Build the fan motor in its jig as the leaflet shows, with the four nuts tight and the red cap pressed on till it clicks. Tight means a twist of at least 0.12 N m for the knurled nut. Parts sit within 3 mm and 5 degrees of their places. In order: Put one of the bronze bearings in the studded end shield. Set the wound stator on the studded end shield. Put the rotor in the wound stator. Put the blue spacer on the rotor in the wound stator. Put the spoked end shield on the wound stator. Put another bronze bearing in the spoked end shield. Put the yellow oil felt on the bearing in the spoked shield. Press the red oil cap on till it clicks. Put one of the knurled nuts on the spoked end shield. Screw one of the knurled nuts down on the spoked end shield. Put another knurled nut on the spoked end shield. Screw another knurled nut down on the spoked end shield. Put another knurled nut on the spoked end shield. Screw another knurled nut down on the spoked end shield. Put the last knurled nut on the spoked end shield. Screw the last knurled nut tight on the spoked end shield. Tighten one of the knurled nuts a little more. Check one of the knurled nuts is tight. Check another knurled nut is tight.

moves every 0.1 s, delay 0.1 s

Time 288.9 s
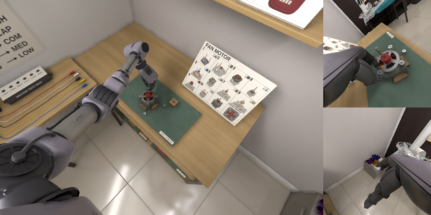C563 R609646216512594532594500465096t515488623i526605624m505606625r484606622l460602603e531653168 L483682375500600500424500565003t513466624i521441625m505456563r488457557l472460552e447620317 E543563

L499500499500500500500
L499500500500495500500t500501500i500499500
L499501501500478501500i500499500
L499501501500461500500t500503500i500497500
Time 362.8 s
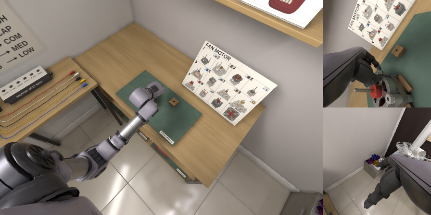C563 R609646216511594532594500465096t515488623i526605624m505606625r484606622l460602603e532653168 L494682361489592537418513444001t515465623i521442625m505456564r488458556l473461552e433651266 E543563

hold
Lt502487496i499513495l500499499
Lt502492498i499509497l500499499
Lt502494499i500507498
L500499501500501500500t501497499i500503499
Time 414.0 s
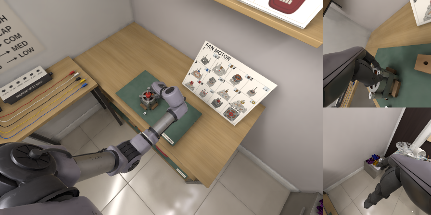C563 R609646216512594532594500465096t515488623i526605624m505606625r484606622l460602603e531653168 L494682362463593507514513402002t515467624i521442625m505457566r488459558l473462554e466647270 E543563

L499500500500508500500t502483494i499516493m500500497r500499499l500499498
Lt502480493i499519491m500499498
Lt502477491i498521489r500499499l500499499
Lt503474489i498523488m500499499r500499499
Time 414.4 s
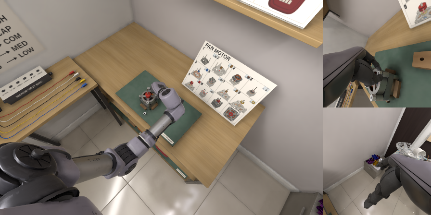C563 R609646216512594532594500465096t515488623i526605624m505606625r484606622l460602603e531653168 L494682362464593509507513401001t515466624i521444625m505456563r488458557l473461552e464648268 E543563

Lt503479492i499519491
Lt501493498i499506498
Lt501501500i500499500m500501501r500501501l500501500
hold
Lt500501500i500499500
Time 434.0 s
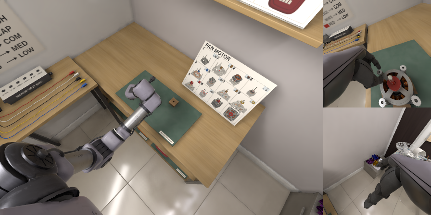C563 R609646216512594532594500465096t515488623i526605624m505606625r484606622l460602603e531653168 L469682361515598517593492464010t515471624i522436625m505456574r489460566l473463559e444649276 E543563

L499501500499499501500i500504500
L500500501500505500500t500497500
L500500502500523500500t500501500i500501500
L498500502500543500500t500495499i499506498m500500499r500500499l500500499
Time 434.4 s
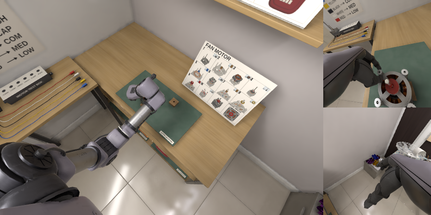C563 R609646216512594532594500465096t515488623i526605624m505606625r484606622l460602603e531653168 L469682361515598516592492461005t515468624i522439626m505456574r489460566l473463559e441650275 E543563

L496500502500552500500t501489496i499513495m500500497r500500497l500500497
L497500502500554500500t502485495i499515494
L500499503500553500500t501486495m500500497r500500497
L500499503500555499500t501486496m500500497r500500497l500500498
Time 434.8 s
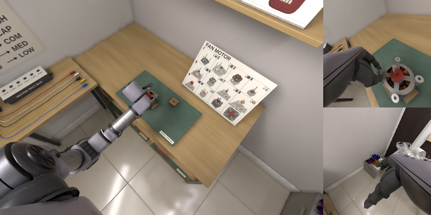C563 R609646216511594532594500465096t515488623i526605624m505606625r484606622l460602603e531653168 L469682362520598501540493409002t515466623i521442625m505456571r489460563l473463557e417647274 E543563

L500499503500555499500m500500497l500500498
L501499502500554499500t503487496i499514495m500500497r500500497l500500498
L502499502500553499500m500500497l500499498
L501499502500549499500m500500497r500499497l500499498
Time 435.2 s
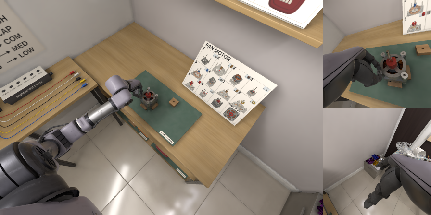C563 R609646216511594532594500465096t515488623i526605624m505606625r484606622l460602603e532653168 L469682362514598485459492409002t514466623i521441625m505456568r489460560l473462554e398633286 E543563

L501499501500530499500
L500499501500512499500i499515494m500500497r500499498l500499498
Lt502489496i499512495r500499498
Lt502494498i499507497m500499498
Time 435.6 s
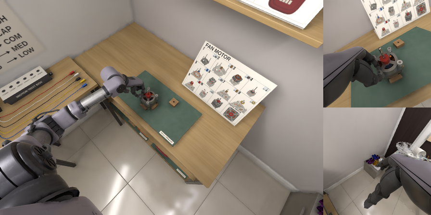C563 R609646216512594532594500465096t515488623i526605624m505606625r484606622l460602603e531653168 L469682363509598481429493430002t514466623i521442625m505456564r488459557l473461552e397629291 E543563

Lt502497499i500504498
L500500500t501499500i500502500m500500501r500500501
L500500500500501500500t499500500i500501500
Lt499500500i500501500
L500500500500495500500i500500499
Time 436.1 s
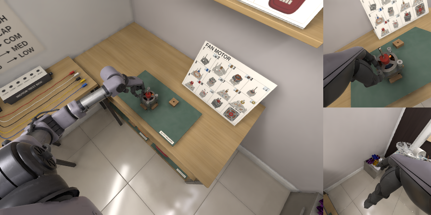C563 R609646216512594532594500465096t515488623i526605624m505606625r484606622l460602603e531653168 L469682363509598481428493431005t514468624i522440625m505456564r488458557l472461551e397629291 E543563

L499500499499476500500t500501500i500499500
L498501497499457500500t500502500i500498500
L498501496500449500500i500498500
L499500496501446500500
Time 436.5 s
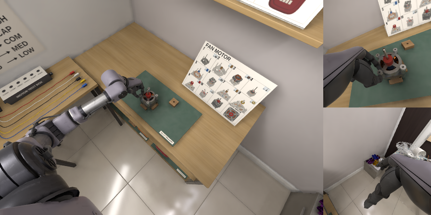C563 R609646216512594532594500465096t515488623i526605624m505606625r484606622l460602603e531653168 L469682363514598484456492411006t514469624i522439625m505456564r488458557l472461551e398633285 E543563

L499500497501445500500t500499500
L500500497500445501500t501500500i500499500m500501502r500501501l500501502
L501501496500445501500t501501500i500498500m500501505r500501505l500501504
L503501496500445501500m500500506r500502506l500502505
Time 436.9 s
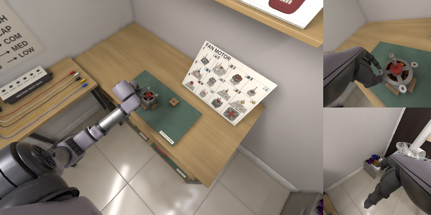C563 R609646216512594532594500465096t515488623i526605624m505606625r484606622l460602603e531653168 L468682362522598500534492406007t514469624i522438625m505456565r488458557l473461552e417647274 E543563

L503500497500445501500m500500506r500501506l500501505
L503499498500449501500t500500501m500500506r500501505l500500504
L502500498500468501500t500496501i500503501l500500503
Lr500500502
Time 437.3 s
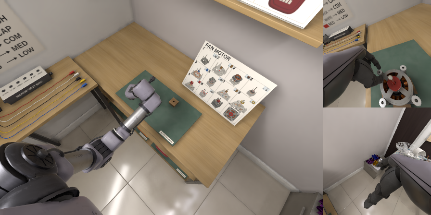C563 R609646216512594532594500465096t515488623i526605624m505606625r484606622l460602603e531653168 L469682361515597517593492464009t515471624i522436625m505457573r489460565l473462558e444649276 E543563

L499501499499499501500t500496500i500504500
L499500501499505501500t500495499i499504499
L499500502499523500500t500498500i500502500
L498500502500542500500
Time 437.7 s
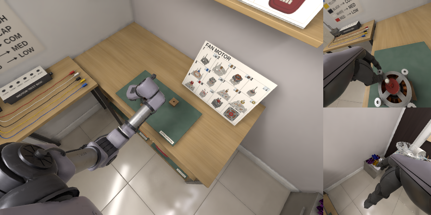C563 R609646216512594532594500465096t515488623i526605624m505606625r484606622l460602603e531653168 L469682361514598515592493461004t515467625i522440626m505457574r489460566l473463560e441650275 E543563

L497500502500552500500t501499500i500502500
L498500503500554500500t500498499i500502499
L499499504501553499500
L500499503500553499500t500497499i500502499
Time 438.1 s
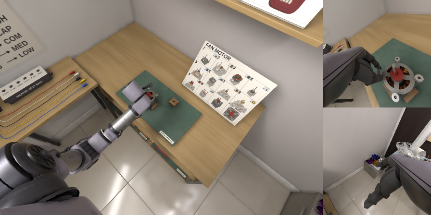C563 R609646216511594532594500465096t515488623i526605624m505606625r484606622l460602603e532653168 L469682362520598501539493408004t515468625i522440626m505457574r489460566l473463560e417647274 E543563

L500499502500554499500
L502499503500554499500t500497499i500503500
L503499503500553499500i500503499
L503499502499550499500
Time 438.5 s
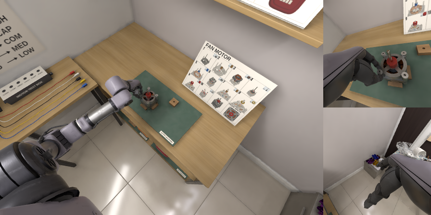C563 R609646216511594532594500465096t515488623i526605624m505606625r484606622l460602603e532653168 L469682362514598486460492409002t515466624i522441626m505457574r489460566l473463560e398633286 E543563

L501499501499531498500t500499500i500500499
L500499500500511498500t500501500i500499500
Li500499501
L500500500t501497499i500502499m500500499
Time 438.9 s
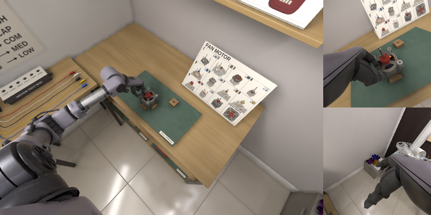C563 R609646216512594532594500465096t515488623i526605624m505606625r484606622l460602603e531653168 L469682363509598481429493430002t515466624i522441625m505457574r489460566l473463560e396629291 E543563

Lt501494498i500505498r500500499l500500499
Lt501497499i500503499
L500500500500501500500t500502500i500498500
Lt500505500i501496500m500500501r500500501l500500501
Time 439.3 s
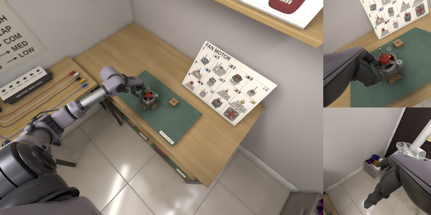C563 R609646216512594532594500465096t515488623i526605624m505606625r484606622l460602603e531653168 L469682363509598481429493430003t515466624i522440625m505457574r489460565l473463559e396629291 E543563

L500500500500496500500t500505500i500496500r500500501
L499500499500476500500
L498501498499457500500
L498501496500449500500
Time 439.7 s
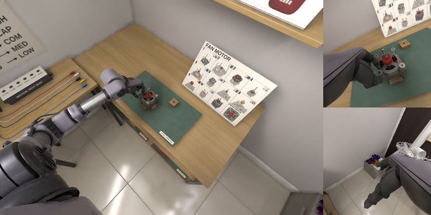C563 R609646216512594532594500465096t515488623i526605624m505606625r484606622l460602603e531653168 L469682363515598484456492411010t515472624i522436625m505457575r489460566l473463560e397633286 E543563

L499501496500446501500
L500500497500444500500
L501500497501445500500
L501500497500445501500
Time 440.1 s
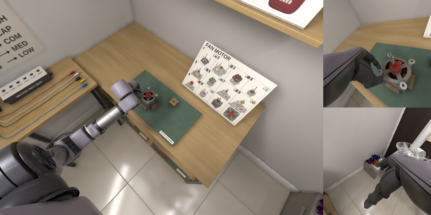C563 R609646216512594532594500465096t515488623i526605624m505606625r484606622l460602603e531653168 L468682362522597500534492406010t515472624i522436625m505457575r489460566l473463560e417647273 E543563

L501500496500445501500
L502500497500445501500
L503500497499449501500t500499500i500501500
L503500499499469502500t500496500i500504500
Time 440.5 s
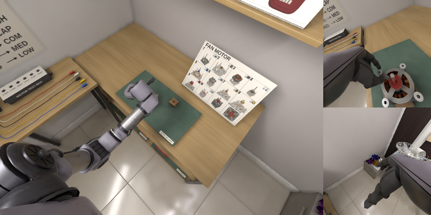C563 R609646216512594532594500465096t515488623i526605624m505606625r484606622l460602603e531653168 L469682361517597514587492452010t515472624i522436625m505457575r489460566l473463560e436650273 E543563

L501500500
Lt500496500i500504500
L499500499500505500500t500501500i500501500
L499500501500523500500t500494499i499506498m500500498r500500499l500500499
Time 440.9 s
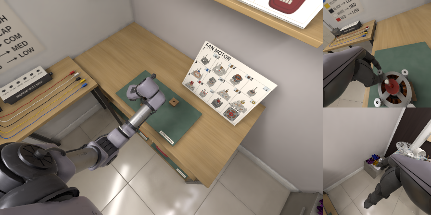C563 R609646216512594532594500465096t515488623i526605624m505606625r484606622l460602603e531653168 L469682361514598516593493465005t515468624i522439626m505457575r489460566l473463560e444649276 E543563

L498500503500543500500t501488496i499512495m500500497r500500497l500500497
L497500502500551500500t502485495i499516494m500500497
L498500503500554500500m500500497r500500497l500500497
L499499503500555499500t502486496m500500497r500500497l500500498
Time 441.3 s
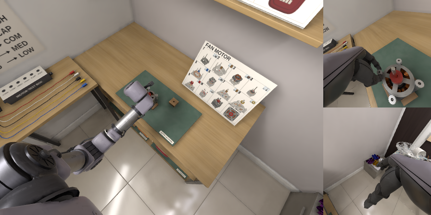C563 R609646216511594532594500465096t515488623i526605624m505606625r484606622l460602603e532653168 L469682362520598503548493413002t515466623i521442625m505457571r489460563l473463557e424649273 E543563

L500499503500554499500m500500497r500500497l500500498
L500500503500554499500t502486495m500500497r500500497l500500498
L501500502500555499500m500500497r500499497l500500498
L502499502500553499500
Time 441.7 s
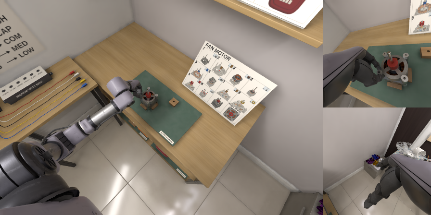C563 R609646216511594532594500465096t515488623i526605624m505606625r484606622l460602603e532653168 L469682362517598489479492403002t514466623i521442625m505457568r489460560l473463554e405640279 E543563

L502499502500549499500m500500497r500499498l500499498
L501499502500531498500
L500499501500512499500m500499498r500499498
hold
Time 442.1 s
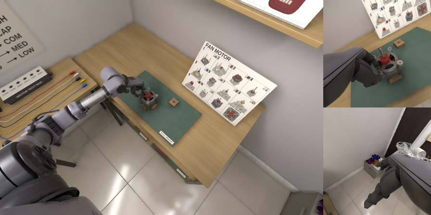C563 R609646216512594532594500465096t515488623i526605624m505606625r484606622l460602603e531653168 L469682363509598481429493430002t514466623i521442625m505456564r488459557l473462552e397629291 E543563

Lt503486496m500499498r500499499l500499499
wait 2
Lt502493498i500507497m500500501
L500500500500501500500t500500499i500501500l500501501
Lt500501500i500499500
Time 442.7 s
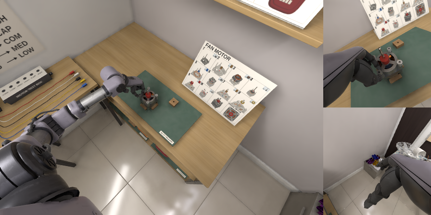C563 R609646216512594532594500465096t515488623i526605624m505606625r484606622l460602603e531653168 L469682363509598481429493430003t514466624i521441625m505455563r488458556l472461551e397629291 E543563

L500500500500496500500
L498500499499476500500t500501500i500499500
L498501498499457500500
L498501496500449500500t500501500i500498500
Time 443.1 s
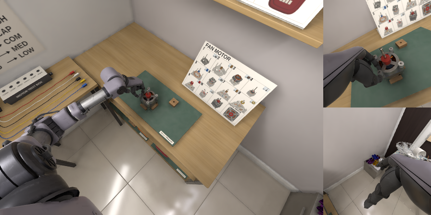C563 R609646216512594532594500465096t515488623i526605624m505606625r484606622l460602603e531653168 L469682363513598483448492415006t514468624i522439625m505455564r488458556l473462552e398633285 E543563

L499500496501446500500t500501500
L499500497501446500500
L500500496500447500500m500501502r500501502l500500501
L501501496500446501500t501501500i500499500m500501505r500501505l500500504
